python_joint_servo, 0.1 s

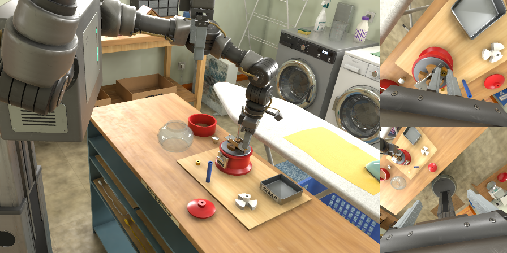R joints 161 9 -124 113 -40 56 -161, 379 -77 579, 0 0 -100, 0 -100 0, 110. L joints 83 13 -110 49 -72 9 103, 630 229 133, -5 2 -100, -42 -91 0, 16. Torso joints 867. Base. Camera 283 -896 828, 11 87 -49, 99 -7 8
right.servo_j([2.805, 0.157, -2.160, 1.979, -0.696, 0.982, -2.805])
right.gripper.move(0.110)
left.servo_j([1.445, 0.222, -1.917, 0.848, -1.262, 0.163, 1.799])
left.gripper.move(0.016)
torso.move(0.867)
base.move(0.000, 0.000, 0.000)

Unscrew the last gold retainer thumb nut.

right.servo_j([2.803, 0.157, -2.160, 1.981, -0.696, 0.979, -2.804])
left.servo_j([1.460, 0.216, -1.979, 0.869, -1.222, 0.199, 1.742])
left.gripper.move(0.031)
torso.move(0.869)
